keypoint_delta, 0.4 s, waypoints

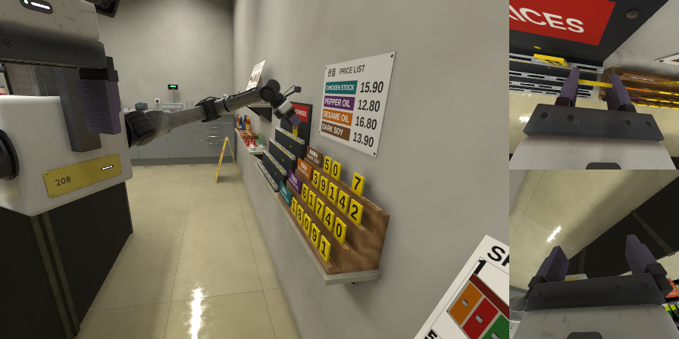R -176 33 203, 0 100 0, -38 0 -93, 94. L 179 129 1076, 66 74 11, 17 0 -99, 45. Base. Camera 454, 1 31 95, 100 -2 0

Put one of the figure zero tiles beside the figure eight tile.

R500500500 L529511517498500511501500491 B500500500
